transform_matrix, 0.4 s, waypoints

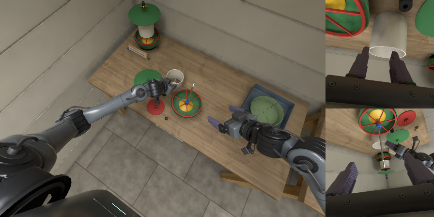R 497 -66 342, 36 61 -71, -87 50 0, 94. L 616 231 138, 70 -7 -71, 9 100 -1, 42. Base. Camera 207 30 905, 31 20 -93, 54 -84 0
right matrix: -0.353 -0.865 0.356 0.497 -0.613 0.502 0.611 -0.066 -0.707 -0.003 -0.707 0.342; gripper: 0.094
left matrix: -0.712 0.090 0.697 0.616 0.061 0.996 -0.067 0.231 -0.700 -0.005 -0.714 0.138; gripper: 0.042
base: 0.000 0.000 0.000

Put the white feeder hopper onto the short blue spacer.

right matrix: -0.353 -0.865 0.356 0.497 -0.613 0.501 0.611 -0.066 -0.707 -0.003 -0.707 0.342
left matrix: -0.743 -0.026 0.669 0.685 -0.021 1.000 0.016 0.302 -0.669 -0.002 -0.743 0.134
